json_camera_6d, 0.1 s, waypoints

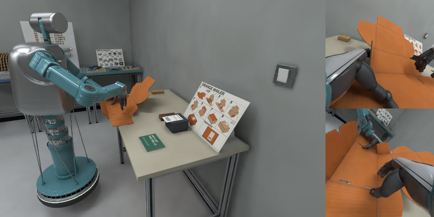R -298 -15 1368, -2 88 48, 0 -48 88, 50, tips 15 15 125, 21 79 125, 4 80 126. L -348 -52 1551, 47 68 -56, -88 33 -34, 96, tips 17 37 106, 21 -130 107, 4 -130 108. Base. Camera 1366, 1 -92 -40
{"right": {"position": [-0.298, -0.015, 1.368], "rotation": [-1.000, -0.023, -0.009, 0.003, -0.481, 0.877], "gripper": 0.050, "thumb": [0.015, 0.015, 0.125], "index": [0.021, 0.079, 0.125], "middle": [0.004, 0.080, 0.126]}, "left": {"position": [-0.348, -0.052, 1.551], "rotation": [0.043, -0.652, -0.757, -0.882, 0.332, -0.335], "gripper": 0.096, "thumb": [0.017, 0.037, 0.106], "index": [0.021, -0.130, 0.107], "middle": [0.004, -0.130, 0.108]}, "base": [0.000, 0.000, 0.000]}

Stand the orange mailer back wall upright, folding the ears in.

{"right": {"position": [-0.291, -0.012, 1.363], "rotation": [-0.993, -0.103, 0.051, 0.094, -0.473, 0.876], "gripper": 0.048, "thumb": [0.015, 0.015, 0.125], "index": [0.021, 0.077, 0.125], "middle": [0.004, 0.077, 0.126]}, "left": {"position": [-0.347, -0.048, 1.552], "rotation": [0.030, -0.641, -0.767, -0.877, 0.351, -0.328], "gripper": 0.096, "thumb": [0.003, 0.034, 0.107], "index": [0.021, -0.129, 0.108], "middle": [0.004, -0.130, 0.108]}, "base": [0.000, 0.000, 0.000]}
